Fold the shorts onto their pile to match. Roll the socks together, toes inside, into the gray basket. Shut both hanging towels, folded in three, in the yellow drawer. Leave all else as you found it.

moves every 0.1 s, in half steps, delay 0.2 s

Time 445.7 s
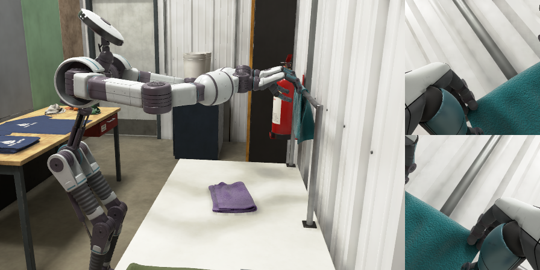C515 R604564669576564491564423492034t521530653i530585655m506585655e455558604 L612560716576564491436577508033t521469653i530416654m506414654e482577810

R496500500 L500496500
R488498502m500501500 L494492500i501499501
R480498502e492494488 L488488502
R478500502m501499500e492494488 L480490502i500501500m500501500
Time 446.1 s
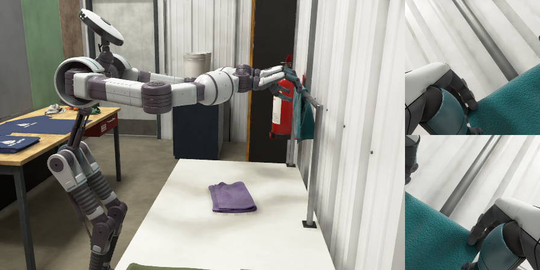C515 R604563669576564491564423492035t521530653i530585655m505586655e455558603 L612559716576564491436577508034t521469653i530415654m506414654e482576810

R482506500 L474500504
R488512502 L474518504
R496520502 L480534502
R502520500 L490538502
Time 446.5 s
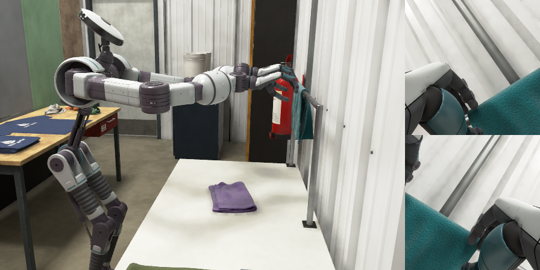C515 R600563669576564491563423492035t521530653i530585655m506586655e453557601 L608557717576564491436577508034t521469653i530414655m506414655e481576812

R506520500 L500542500e494516506
R508514500 L508534500
R506506500 L506520498
hold
